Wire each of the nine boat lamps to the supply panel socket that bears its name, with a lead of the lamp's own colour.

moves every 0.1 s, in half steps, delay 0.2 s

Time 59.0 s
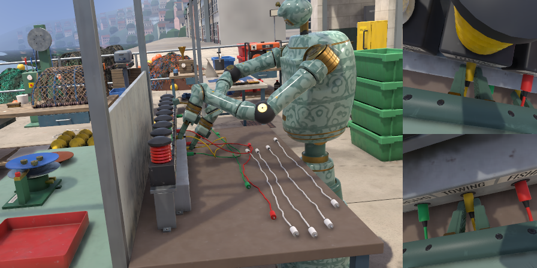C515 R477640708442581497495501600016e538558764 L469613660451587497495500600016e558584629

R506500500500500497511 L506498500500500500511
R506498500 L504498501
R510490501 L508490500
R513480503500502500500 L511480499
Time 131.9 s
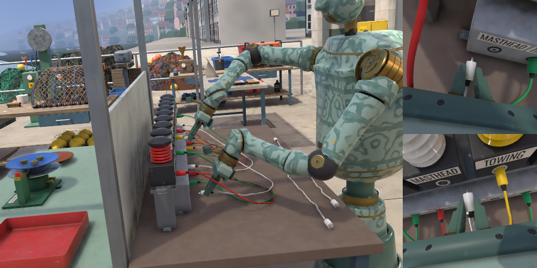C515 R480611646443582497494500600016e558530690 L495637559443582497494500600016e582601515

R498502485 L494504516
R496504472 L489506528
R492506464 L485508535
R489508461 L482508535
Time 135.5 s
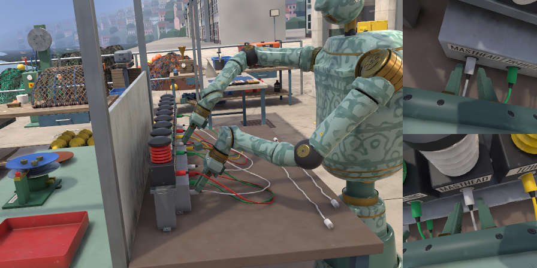C515 R476608634443582499497500600027e552531679 L488635570443582496493499600027e575596525

R552486525500532500500 L556426491500476500500
R553502528500538500500 L557434481500472500500
R554512529500538500500 L556450464499468499500
R554518529500538500500 L552468450499466499500
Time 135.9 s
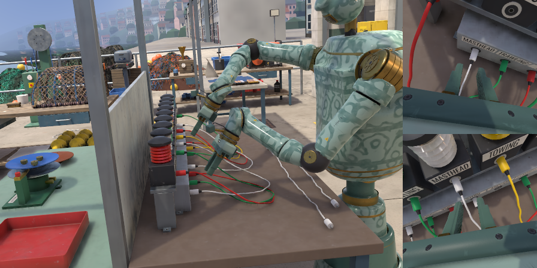C515 R487603638444582510518500598027e555525683 L500620569444582488478499598027e580601530

R554520532501538499500 L550484438497464500500e541522517
R556520531501538499500 L550496426497462500500e542522510
R556520531501538499500 L549500421499462499500e543522509
R556520531500538500500 L549502421499462499500e540518509
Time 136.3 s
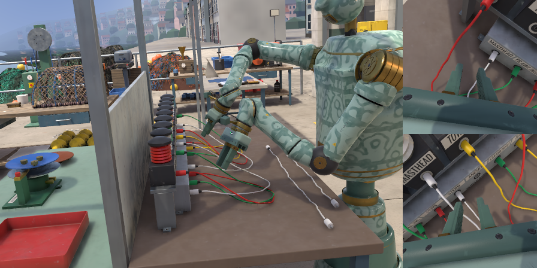C515 R498607645449582526546500589027e556524684 L511614558448582474455499589027e589606536

R556520531500538500500 L551502422499462499500e537516503
R557522529501538499500 L551502422499462499500e532514497
R561524530501536499500 L551500422499462499500e526512491
R564528533500536500500 L551502422499464499500e526512491
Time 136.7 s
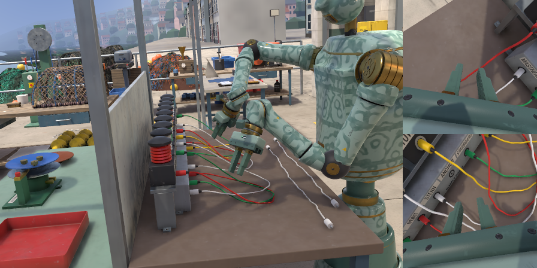C515 R510612652459582539569500572027e556525685 L521614541458582462432499574027e598610537

R569534537500538500500 L551504422499464499500e528512493
R575538540501538499500 L551506422499464499500e528510493
R580544539501536499500 L551514422499468499500
R580546539500536500500 L552520423500470500500
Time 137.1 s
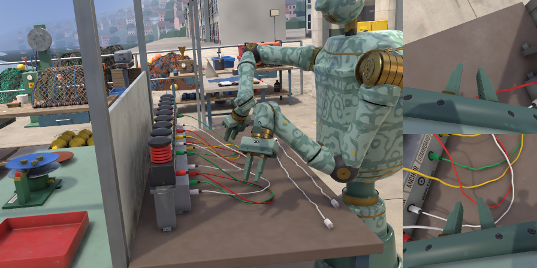C515 R525619659471582550586500550027e557529687 L532615524470582452415500553027e604613535

R583546539500536500500 L552526423500472500500e541512491
R582546541500536500500 L551530425499474499500e542510492
R571540534500532500500 L550532426499476499500e543510482
R560534529500526500500 L549532423499476499500
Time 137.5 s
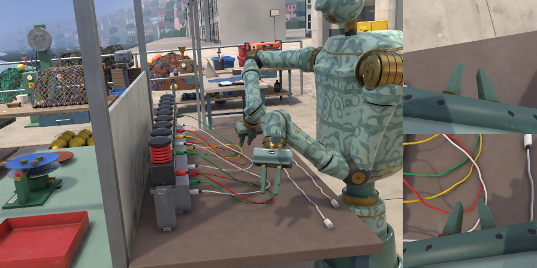C515 R543629668486582556597500525027e559537691 L543620507481582446406500534027e612615532

R547524520501520499500 L549532423500476500500
R529514512501512499500 L551532425499476501500
R513506506500506500500 L551532425497476500500e540504461
R504502501 L548532428500478500500e535502461
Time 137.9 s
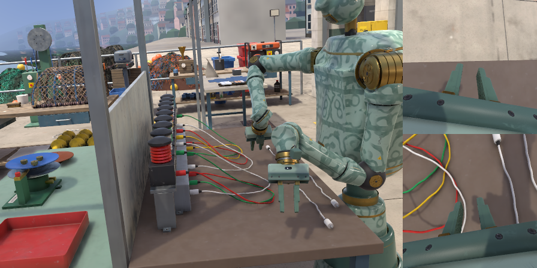C515 R555635674496581558600500507027e563543696 L554627491491582444401500516027e621617527

L544528435500480500500e529500467
L538524445500482500500e525498474
L527518460500486500500e517496481
L518510476500492500500
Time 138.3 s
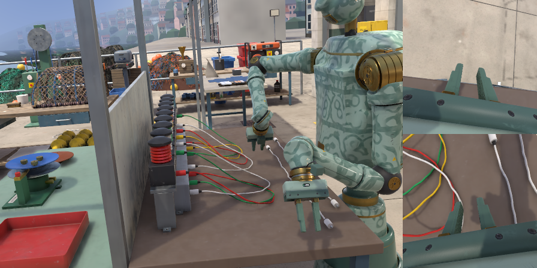C515 R556636674497582558600500506027e563544697 L564634476500582443400500500027e629617519

L509504490
hold
hold
hold
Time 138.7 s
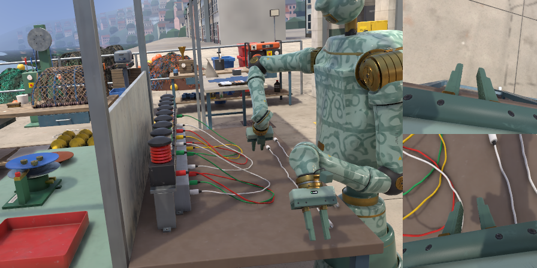C515 R556636674497582558600500506027e563544697 L567636471503582443400500495027e632617516

B499498500
B496493500
R501500501 B492486500
B488478500
B485471500
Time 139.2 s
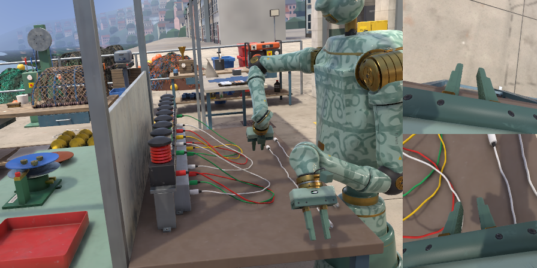C515 R556636676497581558600499506027e564544698 L568636473503582443400500495027e632617517

B482467501
B480464501
B479462500
B479461500
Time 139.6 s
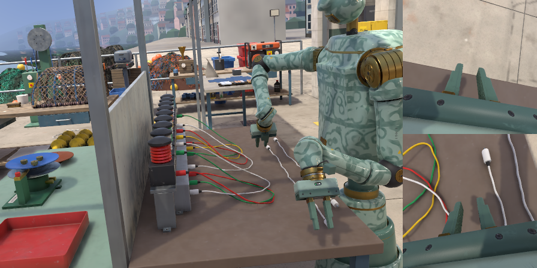C515 R563636689497582558600500506027e570544710 L575636486503582443400500494027e638617530

L500498500 B479463501
B481466501
B484470500
B487476500
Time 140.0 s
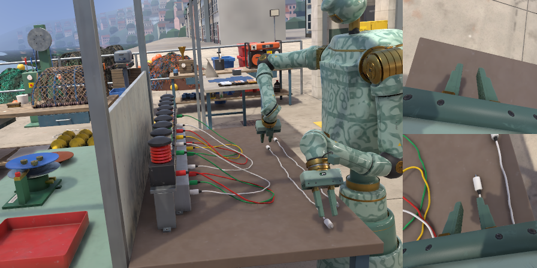C515 R571636706497582558600500506027e578544727 L583635504503582443400500494027e647617547

B490483500
B494490500
hold
hold
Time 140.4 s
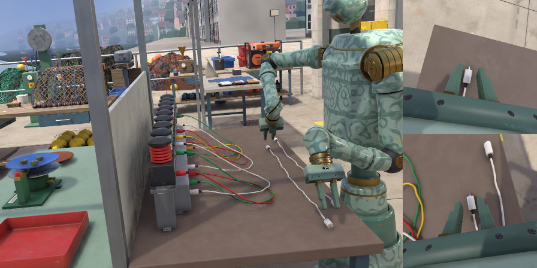C515 R576636716497582558600500506027e583544738 L588635513503582443400500494027e652617558

hold
hold
hold
R499510501 L499510501
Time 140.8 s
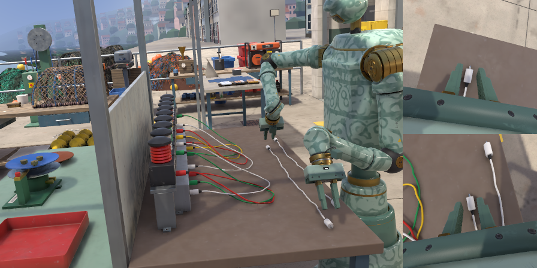C515 R576636716497582558600500506027e583544739 L588636513503582443400500494027e652617558

R497524503 L497524503500502500500
R497538503499498501500 L495538506500504500500
R499548504 L496548507500504500500
R499546504 L498546506e518496476
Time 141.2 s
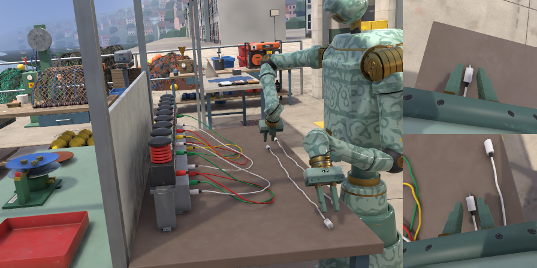C515 R575640717497581558600500506027e583546738 L587639514503582443400500495027e653617558

R499536501 L497536503
R500524500 L500524500501502501500
R501512499 L500514500
R501504499
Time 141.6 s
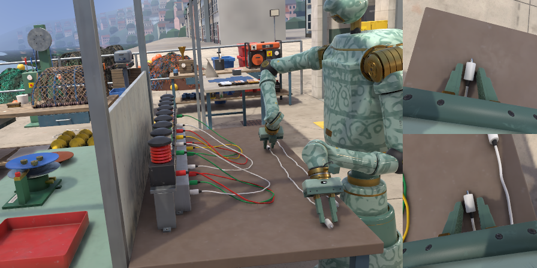C515 R575649717496582558600500507027e583552736 L587648515502582442400500496027e656616553

R500502500 L500502500500500500500
hold
hold
R500502500499500499473 L500502500500500500473
hold
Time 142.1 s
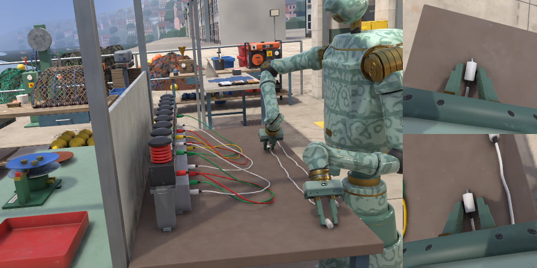C515 R575650717496582558600500507027e582553736 L587649515502582442400500497027e657616553

hold
hold
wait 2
R497492497499496501500 L497498500501504501500
R496480496499492501500 L496494502501510501500
